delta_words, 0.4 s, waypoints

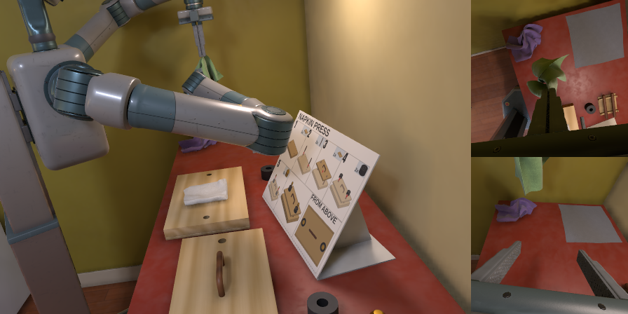R -113 349 1291, 11 62 77, 99 0 -14, 109. L -151 132 1502, 1 100 0, 100 -1 -5, 2. Base. Camera 565, -5 36 93, 99 14 0

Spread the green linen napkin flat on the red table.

R away 1 tipaway 0 L left 1 away 1 tipaway 0 close 1 B500500500
